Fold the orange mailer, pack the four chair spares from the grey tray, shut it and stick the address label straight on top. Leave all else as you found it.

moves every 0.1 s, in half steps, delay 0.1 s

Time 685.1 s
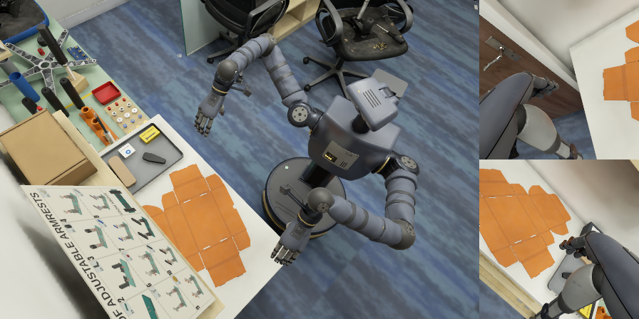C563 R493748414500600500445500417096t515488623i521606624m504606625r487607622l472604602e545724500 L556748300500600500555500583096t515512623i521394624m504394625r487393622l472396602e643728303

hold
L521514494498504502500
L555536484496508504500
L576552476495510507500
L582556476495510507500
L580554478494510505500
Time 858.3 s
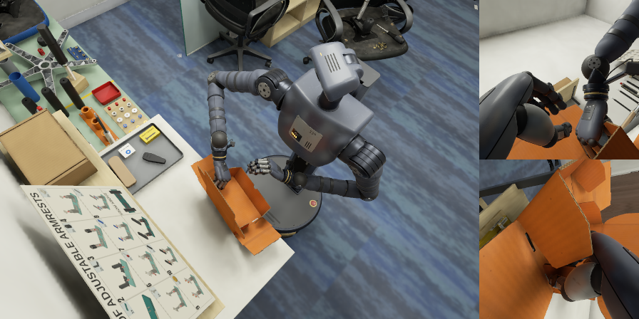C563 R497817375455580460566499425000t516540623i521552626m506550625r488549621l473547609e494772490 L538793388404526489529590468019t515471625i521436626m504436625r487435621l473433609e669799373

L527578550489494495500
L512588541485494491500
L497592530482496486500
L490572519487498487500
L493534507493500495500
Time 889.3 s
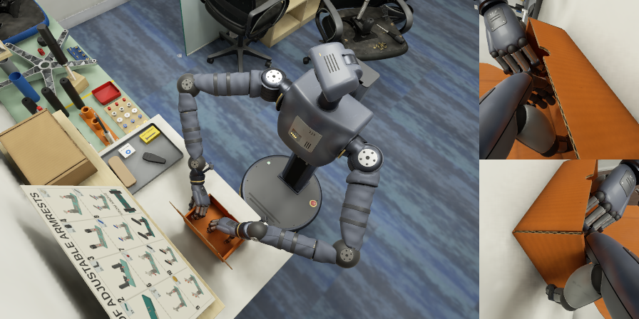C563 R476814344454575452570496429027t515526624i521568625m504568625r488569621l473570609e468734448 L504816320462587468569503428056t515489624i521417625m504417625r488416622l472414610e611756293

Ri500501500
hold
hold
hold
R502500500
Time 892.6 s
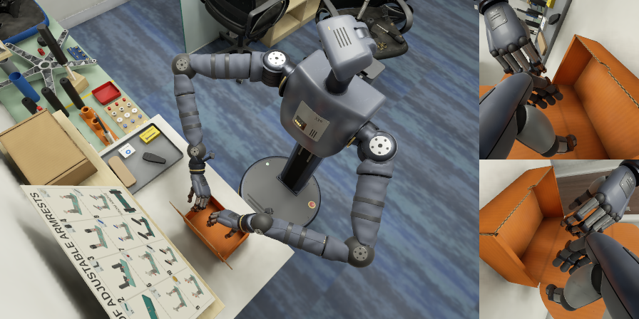C563 R476790345454574452570496428028t515526624i521569625m504568625r488569621l473570609e464709448 L504792321462587468569503428057t515489624i521417625m504417625r488416622l472414610e610733290

R520500516 L518498516 B513500500
R514500515 L516500515 B511500500
R511500513 L511500513 B509500500
R509498509 L509498509 B506500500
hold
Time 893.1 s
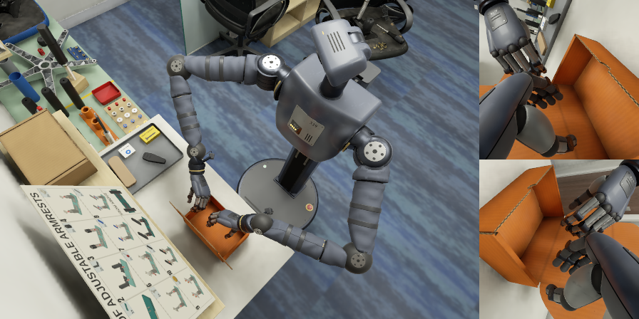C563 R476790344454574451570496429028t515526624i521569625m504568625r488569621l473570609e461710448 L504791320462587468569503428057t515489624i521417625m504417625r488416622l472414610e609735286

L502500502
hold
hold
hold
hold
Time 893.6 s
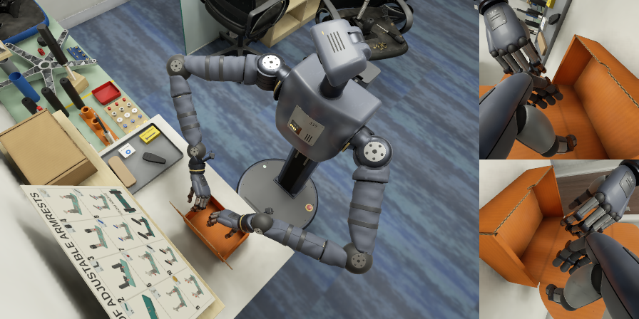C563 R476790344454574451570496429028t515526624i521569625m504568625r488569621l473570609e461710448 L504792320462587468569503428057t515489624i521417625m504417625r488416622l472414610e609735286

R500498500 L500498500
Re498500500 Le500506496
Re498500500 Le501514494
Re498500502 Le501516494
Re498500502 Le499514494
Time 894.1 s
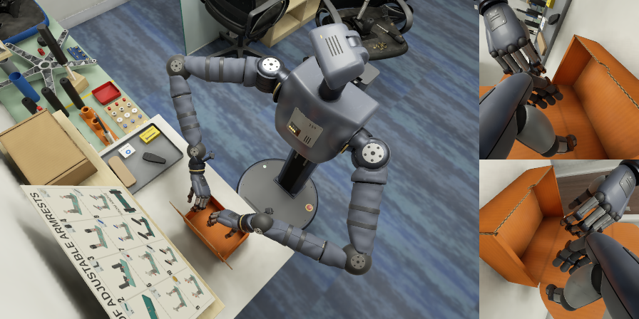C563 R476790344454574451570496429028t515526624i521569625m504568625r488569621l473570609e460710448 L504791320462587468569503428057t515489624i521417625m504417625r488416622l472414610e609738285

Re500502500 Le499516494
R502500500e500502500 L500500500e500514496
R500500500 Le500508498
hold
hold
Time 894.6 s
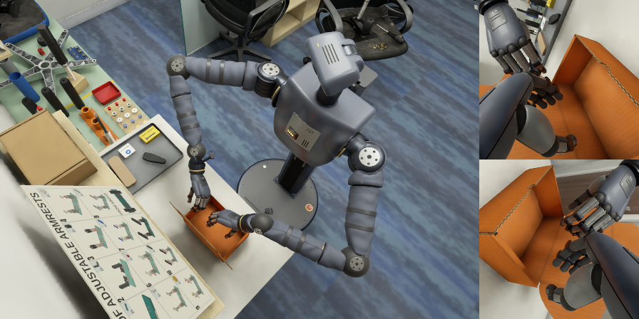C563 R476790344454574451570496429028t515526624i521569625m504568625r488569621l473570609e460711448 L504791320462587468569503428057t515489624i521417625m504417625r488416622l472414610e609740284

R493502515496514496500t500497501i500503500m500503500r500503500l500504500 L531502467496498504500t500497500i500503500m500502500r500502500l500501500e546512499
R483502530493530491500t500488501i500511500m500512500r500511500l500512500 L560506434491498509500t500496500i500502500m500501500r500506500l500506500
R480502536491534491500t501482500i500517500m500518500r500515501l500517500 L570506421489498511500t500491500i500505500m500502500r500506500
R479500534491534491500i500514500r500514500l500513500 L569504423491498511500t500494500i500507500m500507500r500506500l500505500
R477502534491536491500 L567508423491498509500i500505500m500511500r500505500l500503500e586472499
